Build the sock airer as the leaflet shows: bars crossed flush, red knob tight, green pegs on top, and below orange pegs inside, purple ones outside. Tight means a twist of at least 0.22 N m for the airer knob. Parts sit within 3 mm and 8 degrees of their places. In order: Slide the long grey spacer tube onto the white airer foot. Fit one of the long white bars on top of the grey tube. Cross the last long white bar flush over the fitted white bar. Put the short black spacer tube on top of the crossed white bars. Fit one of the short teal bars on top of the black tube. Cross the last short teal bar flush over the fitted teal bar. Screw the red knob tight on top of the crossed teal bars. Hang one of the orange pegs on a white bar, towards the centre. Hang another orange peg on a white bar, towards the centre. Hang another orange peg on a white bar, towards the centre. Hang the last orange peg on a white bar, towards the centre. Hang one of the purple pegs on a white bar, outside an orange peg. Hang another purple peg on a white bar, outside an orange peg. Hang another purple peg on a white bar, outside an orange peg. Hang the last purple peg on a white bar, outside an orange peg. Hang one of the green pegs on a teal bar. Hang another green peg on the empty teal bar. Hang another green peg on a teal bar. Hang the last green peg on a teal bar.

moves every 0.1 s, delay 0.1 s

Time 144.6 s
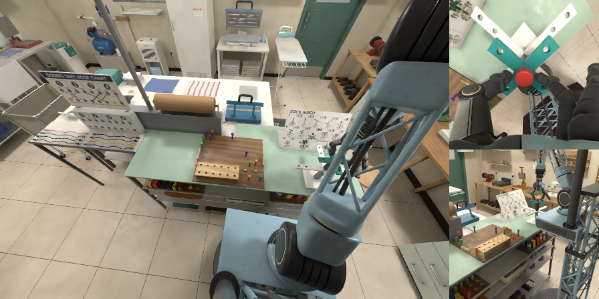C554 R654670363500600500570500429044t500465676i530620660m500532678r470620661e584521318

R500500501500451500500i500504497
R501499500500451500500i500502498
R500499500500451500500
R500500500501452500500
R500500500501452500500
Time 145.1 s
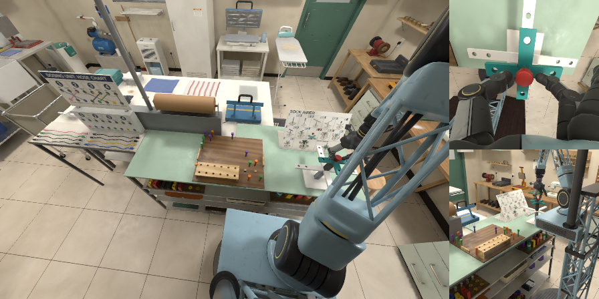C554 R654670363501600500599499510044t500465676i530624657m500533678r470624657e591519311

R500500500500451500500
R499500500500451500500
R500500500500451500500
R500499500500451500500
R500500500500451500500
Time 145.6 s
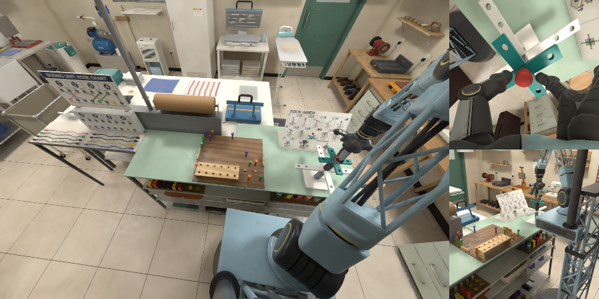C554 R654670363500600500554499584044t500465676i530624657m500533678r470624657e598518305

R499500500500452500500
R500500500500452500500
R500500500500451500500
R500500500500451500500
R499500500500451500500
